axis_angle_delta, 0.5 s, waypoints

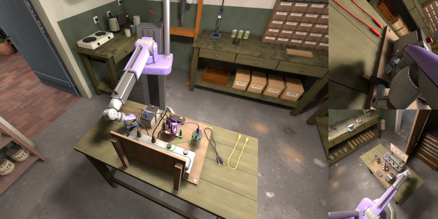R 645 -10 881, 12 21 -97, -86 51 0, 11, tips 17 26 104, 18 69 105, 6 36 86, -9 31 78, -18 32 70. Base. Camera 1299 324 1762, -68 -10 -72, -12 99 -2

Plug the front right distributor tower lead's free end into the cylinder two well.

position: 0.3 1.3 -2.6; rotation: 0.00 0.56 0.83 0.1; gripper: 1.1; thumb: 0.0 0.0 0.0; index: -0.1 0.0 -0.1; middle: -0.1 0.0 0.1; ring: 0.0 0.0 -0.1; little: 0.1 0.1 0.0
base: 0.0 0.0 0.0
